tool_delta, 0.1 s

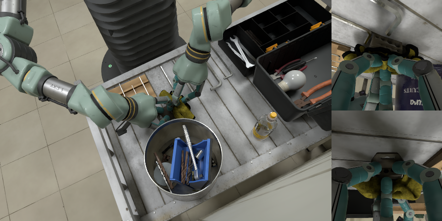R -76 621 293, 49 82 30, -12 -28 95, 19, tips 0 -17 146, 16 9 147, -15 8 146. L -27 600 322, -32 89 -33, 95 30 -13, 5, tips 0 7 146, 9 -8 146, -10 -8 147. Base. Camera 643, -11 90 43, 99 12 0

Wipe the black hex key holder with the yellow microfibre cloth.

R505499507499501501508t500493503i505498502m499501500 L486515507499501499527t500472481i468521471m533521470 B500500500
